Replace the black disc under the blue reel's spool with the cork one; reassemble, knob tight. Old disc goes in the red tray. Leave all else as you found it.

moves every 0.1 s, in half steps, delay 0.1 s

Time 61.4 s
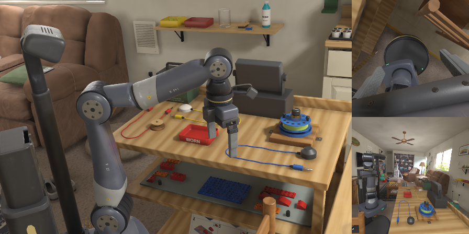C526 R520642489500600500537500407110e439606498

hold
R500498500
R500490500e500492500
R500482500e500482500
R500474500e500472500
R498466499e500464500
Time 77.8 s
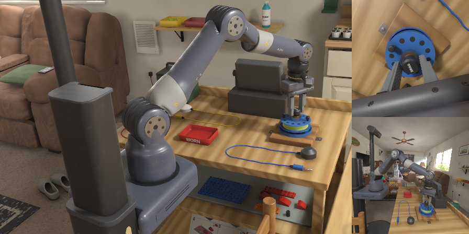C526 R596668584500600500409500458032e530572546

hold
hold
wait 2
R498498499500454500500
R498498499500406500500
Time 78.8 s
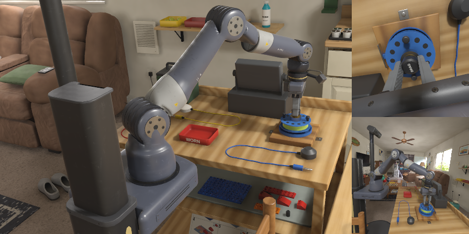C526 R596667584500600500472500404031e530572546

R497498496502388501500
R497498496502388501500
R497498496502388501500
R497498496502390501500
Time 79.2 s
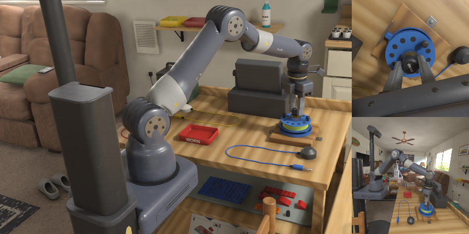C526 R596667584500600499553499415031e530572546

R497498496502388501500
R497498496502388501500
R497498496502388501500
R497498496502390501500
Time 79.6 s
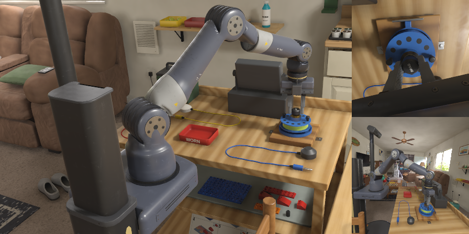C526 R596667584500600500598500482031e530571546

R500498496500388500500
R500498496500388500500
R500498496500388500500
R500498496500388500500
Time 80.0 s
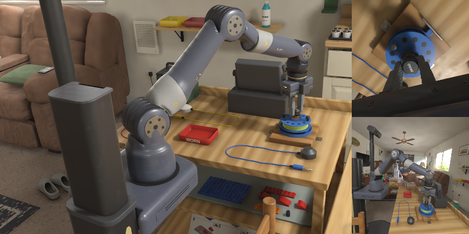C526 R596667584500600500579500561031e530571546

R500498496500390500500
R500498496500386500500
R500498496500388500500
R499498497500396500511
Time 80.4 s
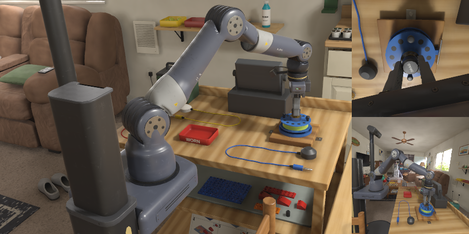C526 R596667584500600500508500600031e530571546

R499498497500434500500
hold
hold
R501498498500508500500
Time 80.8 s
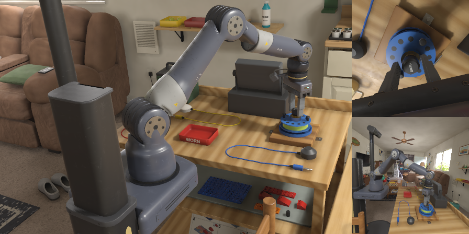C526 R596667584500600500468500595042e530572546

R501498498500546500500
R498498499500588500500
R498498499500610500500
R498498499500612500500
